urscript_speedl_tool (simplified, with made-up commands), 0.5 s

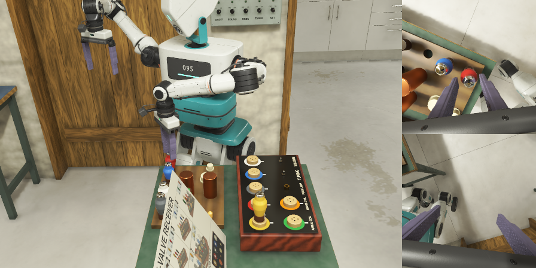R -443 579 1598, 0 100 0, -87 0 49, 128. L -157 817 1293, 0 100 0, -49 0 87, 48. Base. Camera 1724, -2 50 87, 100 5 0

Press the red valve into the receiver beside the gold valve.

right: speedl(in_tool([0.000, 0.000, 0.000, 0.00, 0.00, 0.00]), a=5)
right: rq_move(0)
left: speedl(in_tool([-0.001, 0.000, 0.004, 0.00, 0.00, 0.00]), a=5)
left: rq_move(239)
set_base([0.000, 0.000, 0.000])
